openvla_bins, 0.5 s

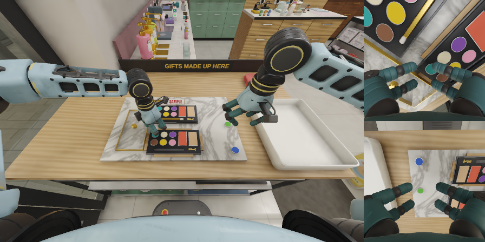R 198 2 407, 0 61 79, -100 0 0, 37, tips 19 -27 111, 19 27 111, -19 27 111, -19 -26 111. L -119 30 524, 2 62 78, 66 58 -48, 23, tips 19 20 110, 19 -20 109, -19 -20 109, -19 20 109. Base. Head 0 52. Camera 481, 0 -61 -79

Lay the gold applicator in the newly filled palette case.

128 128 128 128 128 128 85 128 128 128 128 128 128 128 128 128 128 128 128 115 65 173 130 171 185 54 128 128 128 128 128 128 128 128 128 128 128 128 128 128 128 128 128
